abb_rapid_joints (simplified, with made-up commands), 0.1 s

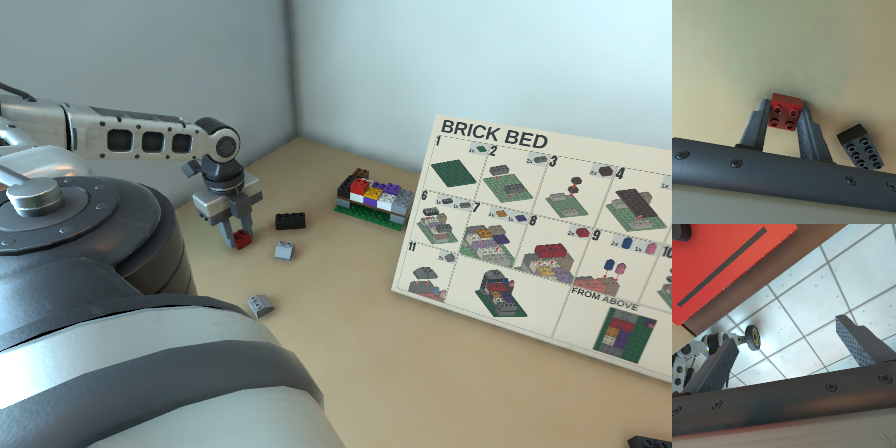R joints 91 1 81 87 89 99 92, 378 -530 184, 0 0 -100, 0 -100 0, 110. L joints 84 111 -108 100 88 -67 91, 215 580 19, 0 0 -100, 98 21 0, 30. Torso joints 345. Base. Head 54 40. Camera 89 69 467, 44 62 -65, 81 -58 0
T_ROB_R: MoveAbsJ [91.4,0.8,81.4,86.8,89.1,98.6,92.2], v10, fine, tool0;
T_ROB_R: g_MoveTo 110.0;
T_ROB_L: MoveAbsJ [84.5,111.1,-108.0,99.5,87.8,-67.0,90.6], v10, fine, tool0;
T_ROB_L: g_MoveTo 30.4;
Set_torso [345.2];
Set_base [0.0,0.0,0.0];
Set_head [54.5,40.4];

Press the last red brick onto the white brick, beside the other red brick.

T_ROB_R: MoveAbsJ [91.4,0.9,81.4,86.7,89.1,98.6,92.2], v10, fine, tool0;
T_ROB_L: MoveAbsJ [84.6,111.0,-105.8,99.8,88.1,-69.3,90.0], v100, fine, tool0;
T_ROB_L: g_MoveTo 0.0;
Set_base [0.1,0.0,0.0];
